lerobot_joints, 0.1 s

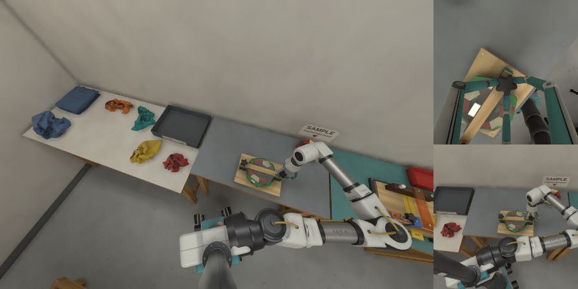R joints 81 109 -83 120 -89 86 38, 274 -483 129, 0 0 -100, -89 45 0, 32, tips 0 -22 198, 22 10 198, -18 12 198. Torso joints 407. Base. Camera 50 -24 1046, 49 -9 -87, -19 -98 -1
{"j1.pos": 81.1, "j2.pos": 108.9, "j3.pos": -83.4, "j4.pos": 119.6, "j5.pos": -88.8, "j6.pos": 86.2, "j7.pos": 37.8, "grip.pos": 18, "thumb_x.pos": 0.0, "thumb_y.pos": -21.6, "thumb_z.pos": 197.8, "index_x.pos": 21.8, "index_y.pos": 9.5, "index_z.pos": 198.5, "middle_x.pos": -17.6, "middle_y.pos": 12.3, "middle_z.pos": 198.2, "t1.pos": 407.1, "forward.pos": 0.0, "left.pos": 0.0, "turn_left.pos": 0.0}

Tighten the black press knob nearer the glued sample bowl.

{"j1.pos": 80.5, "j2.pos": 108.8, "j3.pos": -82.4, "j4.pos": 119.2, "j5.pos": -88.3, "j6.pos": 86.4, "j7.pos": 59.5, "grip.pos": 9, "thumb_x.pos": 0.0, "thumb_y.pos": 1.4, "thumb_z.pos": 189.8, "index_x.pos": -13.2, "index_y.pos": -4.5, "index_z.pos": 183.5, "middle_x.pos": 9.4, "middle_y.pos": -7.7, "middle_z.pos": 185.2, "t1.pos": 404.4, "forward.pos": -0.1, "left.pos": -0.1, "turn_left.pos": 0.0}
